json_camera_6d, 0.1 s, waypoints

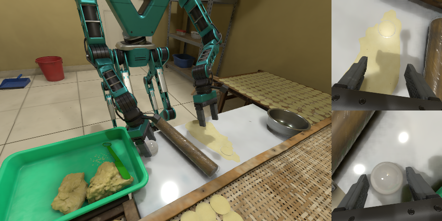R -64 144 616, 34 82 47, -14 54 -83, 74. L 189 43 664, 21 95 21, -79 29 -53, 74. Camera 485, 7 -83 -55
{"right": {"position": [-0.064, 0.144, 0.616], "rotation": [0.929, -0.216, -0.300, -0.143, 0.537, -0.831], "gripper": 0.074}, "left": {"position": [0.189, 0.043, 0.664], "rotation": [0.570, 0.048, -0.820, -0.793, 0.293, -0.534], "gripper": 0.074}}

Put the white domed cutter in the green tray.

{"right": {"position": [-0.064, 0.144, 0.616], "rotation": [0.929, -0.215, -0.300, -0.143, 0.538, -0.831], "gripper": 0.050}, "left": {"position": [0.189, 0.043, 0.664], "rotation": [0.574, 0.047, -0.818, -0.790, 0.295, -0.537], "gripper": 0.074}}
